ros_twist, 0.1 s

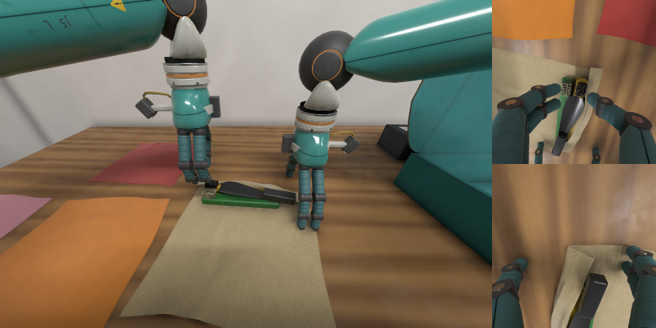R 458 -109 815, 1 0 -100, -100 -1 -1, 126, tips 0 -74 145, 12 77 145, -12 74 146. L 462 84 876, -1 0 -100, 100 1 -1, 36, tips 0 27 146, 12 -26 146, -12 -26 146. Base. Head 0 33. Camera 197 0 1058, 84 0 -55, 0 -100 0

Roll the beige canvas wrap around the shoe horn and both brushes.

right_twist: {linear: {x: 0.013, y: 0.002, z: -0.003}, angular: {x: 0.00, y: 0.00, z: 0.00}}
right_gripper: {position: 0.126}
right_thumb: {thumb_x: 0.000, thumb_y: 0.000, thumb_z: 0.000}
right_index: {index_x: 0.000, index_y: 0.000, index_z: 0.000}
right_middle: {middle_x: 0.000, middle_y: 0.000, middle_z: 0.000}
left_twist: {linear: {x: 0.000, y: 0.000, z: 0.000}, angular: {x: 0.00, y: 0.00, z: 0.00}}
left_gripper: {position: 0.036}
left_thumb: {thumb_x: 0.000, thumb_y: 0.000, thumb_z: 0.000}
left_index: {index_x: 0.000, index_y: 0.000, index_z: 0.000}
left_middle: {middle_x: 0.000, middle_y: 0.000, middle_z: 0.000}
cmd_vel: {linear: {x: 0.000, y: 0.000}, angular: {z: 0.00}}
head: {pan: 0.00, tilt: 0.00}
